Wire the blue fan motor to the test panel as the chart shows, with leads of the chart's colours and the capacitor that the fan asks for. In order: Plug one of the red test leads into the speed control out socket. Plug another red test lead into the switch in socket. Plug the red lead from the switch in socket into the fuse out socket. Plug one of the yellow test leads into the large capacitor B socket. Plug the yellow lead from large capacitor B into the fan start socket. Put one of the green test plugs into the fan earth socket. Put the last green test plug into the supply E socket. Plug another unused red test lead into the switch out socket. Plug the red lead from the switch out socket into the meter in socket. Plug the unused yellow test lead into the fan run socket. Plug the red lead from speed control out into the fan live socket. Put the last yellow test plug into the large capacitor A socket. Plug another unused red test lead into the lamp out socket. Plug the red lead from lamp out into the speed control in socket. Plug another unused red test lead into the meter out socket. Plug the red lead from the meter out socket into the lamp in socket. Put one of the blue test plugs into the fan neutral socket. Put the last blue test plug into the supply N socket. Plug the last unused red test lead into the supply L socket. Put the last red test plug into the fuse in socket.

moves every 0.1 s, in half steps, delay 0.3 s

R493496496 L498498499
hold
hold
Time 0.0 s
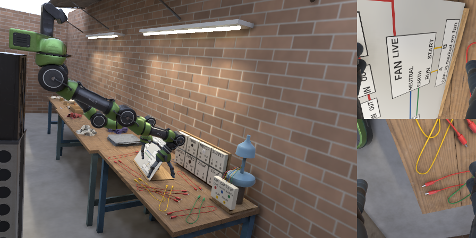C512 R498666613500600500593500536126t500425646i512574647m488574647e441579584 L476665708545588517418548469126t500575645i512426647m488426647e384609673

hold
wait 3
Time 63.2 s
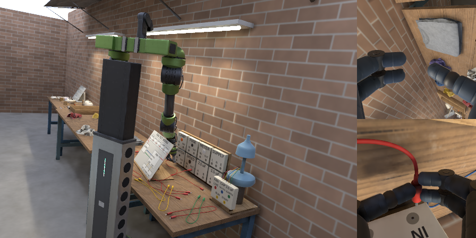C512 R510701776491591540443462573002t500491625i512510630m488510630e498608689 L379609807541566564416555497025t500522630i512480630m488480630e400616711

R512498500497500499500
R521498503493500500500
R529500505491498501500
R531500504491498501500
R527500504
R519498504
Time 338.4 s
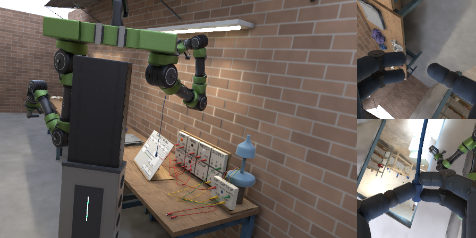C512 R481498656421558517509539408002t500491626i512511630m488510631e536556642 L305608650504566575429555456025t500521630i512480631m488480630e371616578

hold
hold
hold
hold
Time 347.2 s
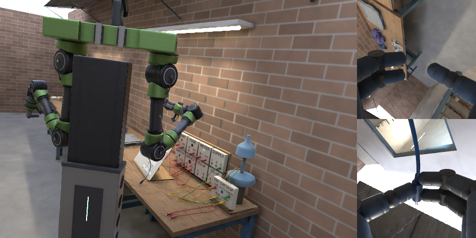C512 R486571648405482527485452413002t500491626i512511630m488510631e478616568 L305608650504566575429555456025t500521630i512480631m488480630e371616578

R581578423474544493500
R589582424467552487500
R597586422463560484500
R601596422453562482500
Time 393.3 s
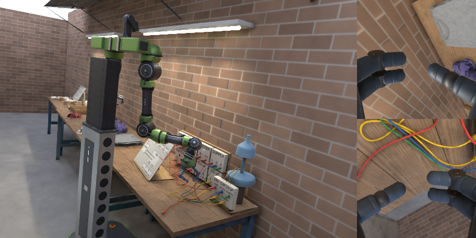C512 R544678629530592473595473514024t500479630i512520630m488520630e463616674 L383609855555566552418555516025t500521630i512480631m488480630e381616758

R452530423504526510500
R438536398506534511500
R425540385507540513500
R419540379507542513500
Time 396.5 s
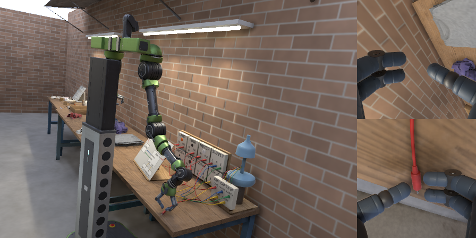C512 R509709592493599484591500459013t500485628i512516629m488516629e481610650 L383608855555566552418555516025t500521630i512480631m488480630e381616758

R499514499
hold
R497504500
Ri500501501
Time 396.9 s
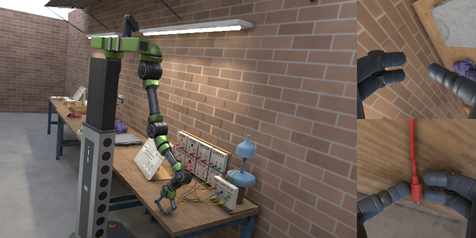C512 R509713592493599484591500459017t500482629i512516630m488516630e483608647 L383608855555566552418555516025t500521630i512480631m488480630e381616758

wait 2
Rt500504501i500496501m500496501
hold
Rt500504500i500496500m500495500
Rt500505500i500495500m500495499
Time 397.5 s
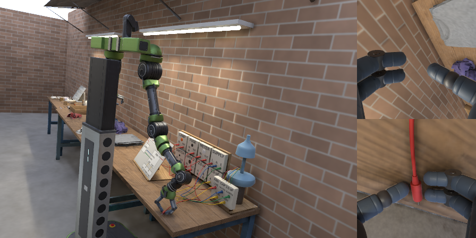C512 R509713592493599484591500459017t500483629i512516630m488516630e483608647 L383608855555566552418555516025t500521630i512480631m488480630e381616758

Rm500495500
R500504500t500499501i500499501m500499500
Rt500507495i500495497m500493496
Rt500516488i500488493m500487491
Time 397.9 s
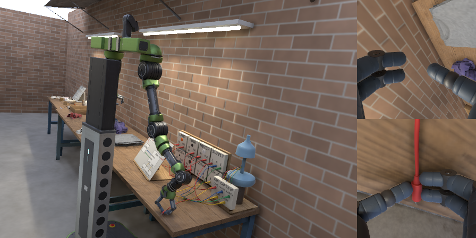C512 R509713592493599484591500459006t500488629i512511630m488511631e483608647 L383608855555566552418555516025t500521630i512480631m488480630e381616758

Rt500522481i500483489m500481487
Rt500520484m500482488
Rt500517487
hold
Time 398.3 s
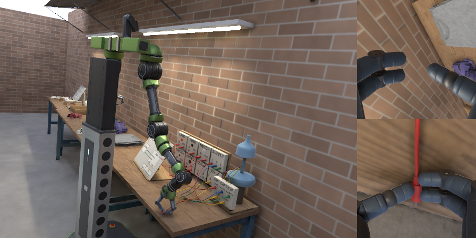C512 R509713592493599484591500459002t500491625i512510629m488511630e484608647 L383608855555566552418555516025t500521630i512480631m488480630e381616758

hold
R497498500
R499492499
R499484499
R501474501501496501500t500515490i500486492m500484490
R513462513507478501500t500512493i500489494m500487492
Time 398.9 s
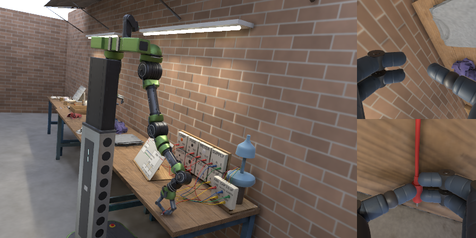C512 R509713592493599484591500459002t500491625i512510629m488511630e483608647 L383608855555566552418555516025t500521630i512480631m488480630e381616758

R527450527514454500500
R537436542520434497500
R543426553523422497500t500513492i500487493m500486492
R540418562520416494500
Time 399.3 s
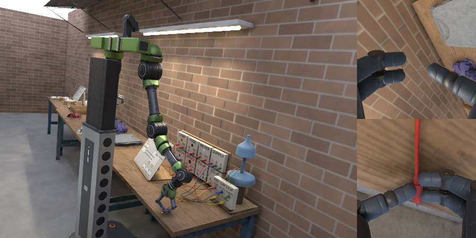C512 R511709593494599486594501465002t500491625i512510630m488511630e481610651 L383608855555566552418555516025t500521630i512480631m488480630e381616758

R539414566518412493500t500515489i500486491m500484490
R533410569514410491500t500517487i500484489m500482488
R532406570511410489500t500518486i500483488m500481487
R529404576508410489500i500483489
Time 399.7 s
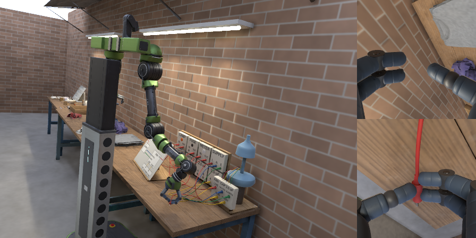C512 R518697601500600496600500508002t500491626i512510630m488511631e474614662 L383608855555566552418555516025t500521630i512480631m488480630e381616758

R527404582506408489500
R524406590504406490500
R522412600506406491500
R523420611506406491500
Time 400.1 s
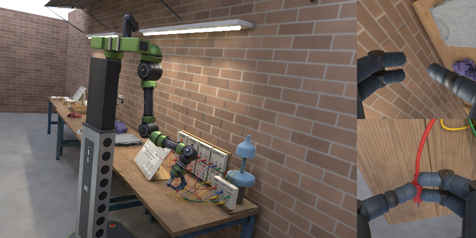C512 R523681613506600504583493556001t500492626i512509629m488511631e464616672 L383608855555566552418555516025t500521630i512480631m488480630e381616758

R521428624507408493500
R520440634508412491500
R519448641511416491500
R516456644510422493500
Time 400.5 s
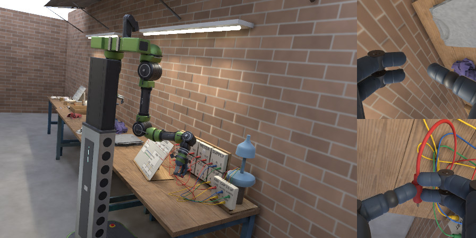C512 R528667631507599510542488590001t500492626i512509629m488511631e453616679 L383608855555566552418555516025t500521630i512480631m488480630e381616758

R513462641507428493500
R513466636503438491500
R513472630503446491500
R516474624501454490500
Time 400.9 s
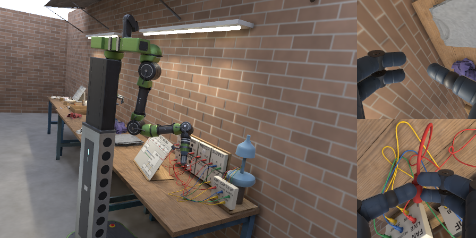C512 R531658654504599517496484599001t500492626i512509629m488511631e444615678 L383608855555566552418555516025t500521630i512480631m488480630e381616758

R516476621500462489500
R517480623498468490500
R519482624498472490500
R514488629500478492500
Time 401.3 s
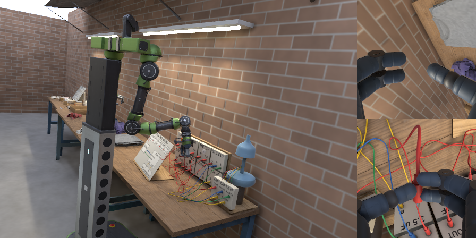C512 R533653675503598517465485592001t500492626i512509629m488511631e441614674 L383608855555566552418555516025t500521630i512480631m488480630e381616758

R510492633500482492500
R499502639
R492512643500496497500
R481524643496504501500
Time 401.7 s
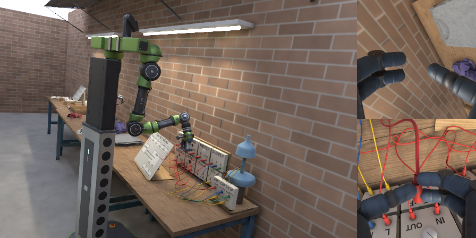C512 R536650696506598516450489586001t500492626i512509629m488511631e447615671 L383608855555566552418555516025t500521630i512480631m488480630e381616758

R476536642493508502500
R479550633486500497500
R487564619480488492500
R494570589484482493500
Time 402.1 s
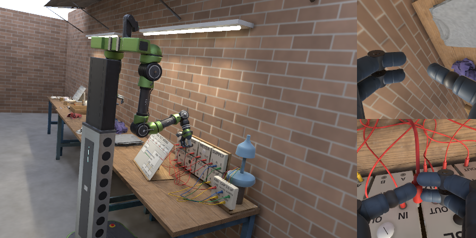C512 R534653719507599514448491585001t500492626i512509629m488511631e457616675 L383608855555566552418555516025t500521630i512480631m488480630e381616758

R498568559493484499500
R499548530
hold
R499508501503498500500t500517488i500485491m500482489
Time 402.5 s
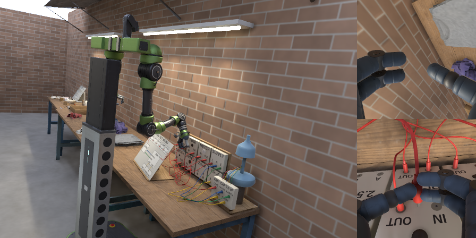C512 R533663738510599505444501583001t500492626i512509629m488511631e464616683 L383609855555566552418555516025t500521630i512480631m488480630e381616758

Rt500514491i500488493m500485491
Rt500512493i500489494m500486492
Rt500513492i500489493
hold
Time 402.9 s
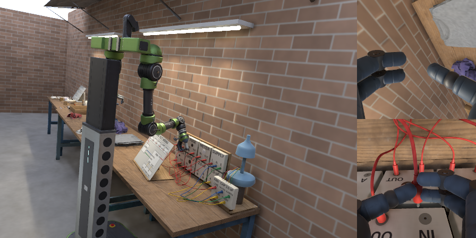C512 R533668741509599506442501581001t500492626i512509630m488511631e465615683 L383608855555566552418555516025t500521630i512480631m488480630e381616758

hold
R501498501499500501500
R506498508497500503500
R511498514
R513496518499500504500
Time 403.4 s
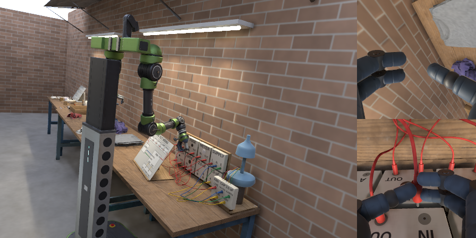C512 R532668741509599506441500581001t500491626i512509630m488511631e465615683 L383609855555566552418555516025t500521630i512480631m488480630e381616758

R513496518499500504500
R512498517497500506500
R511498514
R510500510
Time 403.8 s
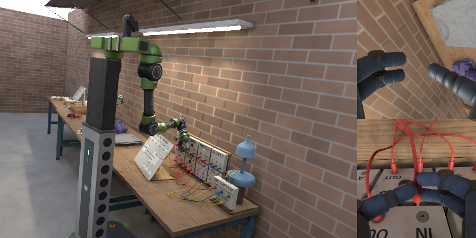C512 R534668744507600505441500581001t500491626i512509630m488511631e468615687 L383609855555566552418555516025t500521630i512480631m488480630e381616758

R511498508
R511498506
R511498506
R513498507
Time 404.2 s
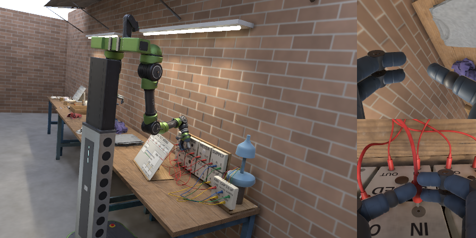C512 R536668746505600503441500581001t500491626i512509630m488511631e470614690 L383609855555566552418555516025t500521630i512480631m488480630e381616758

R517498508501500499500
R520498511503500494500
R524498512504500493500t500515490i500487492m500484490
R527498515506500491500t500517487i500485490m500482488
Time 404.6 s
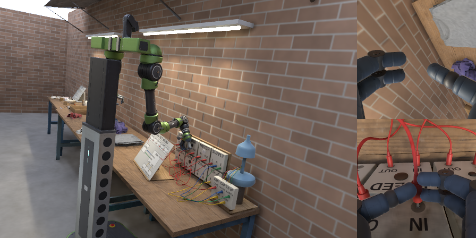C512 R538668747505600503441500581001t500491626i512509630m488511631e472614692 L383609855555566552418555516025t500521630i512480631m488480630e381616758

R524496515t500519485i500483489m500480487
hold
hold
R507498504
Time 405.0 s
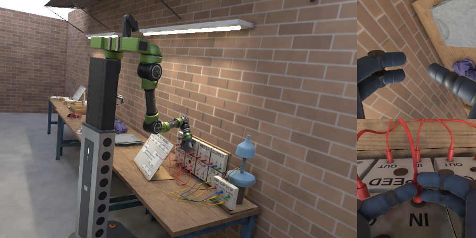C512 R540668749508600505441501581001t500492626i512509630m488511631e472613693 L382608855555566552418555516025t500521630i512480631m488480630e381616758

R500498497t500514490i500487492m500485490
R499500496t500502497i500499497m500497495
Rt500490503i500509501m500507499
Rt500487503i500511501m500509499
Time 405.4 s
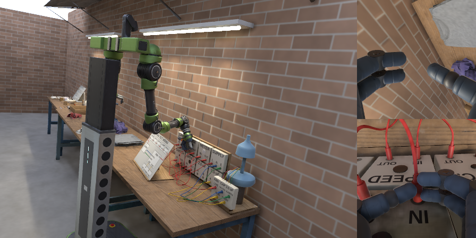C512 R540668749509599505441501581001t500492626i512509630m488511631e472614693 L382608855555566552418555516025t500521630i512480631m488480630e381616758

R497498497t500486504i500511502m500509500
R491494494t500493502i500506501m500505501
R484490490t500498500i500502500
R480484486t500501500i500499500
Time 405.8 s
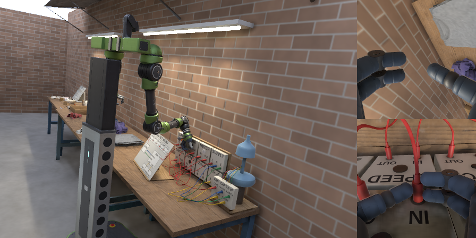C512 R541668749509599506441501581018t500482628i512517630m488517630e472614692 L383609855555566552418555516025t500521630i512480631m488480630e381616758

R477480483i500499500m500499500
R483482486
hold
hold
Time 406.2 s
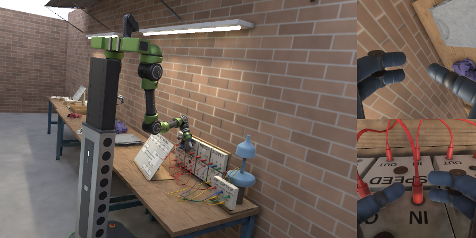C512 R538666748509599506441501581025t500478629i512520631m488521631e470614690 L383609855555566552418555516025t500521630i512480631m488480630e381616758

hold
hold
R491484494506500497500
R484466485511500494500
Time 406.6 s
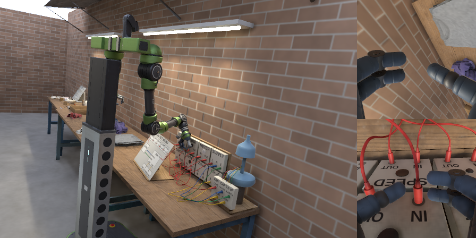C512 R537665746509599506441501581024t500479629i512520631m488520631e469615689 L383609855555566552418555516025t500521630i512480631m488480630e381616758

R481444459520504491500
R489428431528510491500
R509424402531522494500
R527428387531530497500
R540434382528534500500
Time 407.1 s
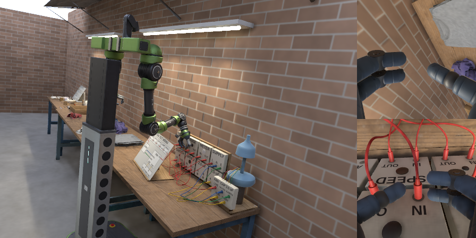C512 R535659744513598513442497581024t500479629i512520631m488520631e463616682 L383609855555566552418555516025t500521630i512480631m488480630e381616757

R542438385528534500500
R541436392530534498500
R537434396530532498500
R534432399530530495500
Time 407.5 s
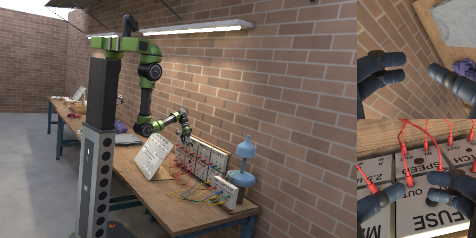C512 R539647726518594528456482588024t500479629i512520631m488520631e457616674 L383608855555566552418555516025t500521630i512480631m488480630e381616758

R533430401530528493500
R531428402530526490500
R533426403528524488500
R534424402527524487500
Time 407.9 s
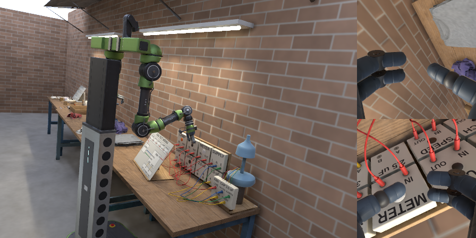C512 R546636710525588540471467590024t500479629i512520631m488520631e453616674 L383609855555566552418555516025t500521630i512480631m488480630e381616758

R534424399524524484500
R533422395522522480500
R530422395520520480500
R527432406515518481500
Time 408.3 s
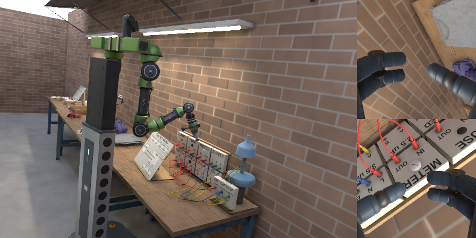C512 R551625696535580549480455587024t500479629i512520631m488520631e454616675 L383608855555566552418555516025t500521630i512480631m488480630e381616758

R522446423511514486500
R514466452507508490500
hold
R500494492
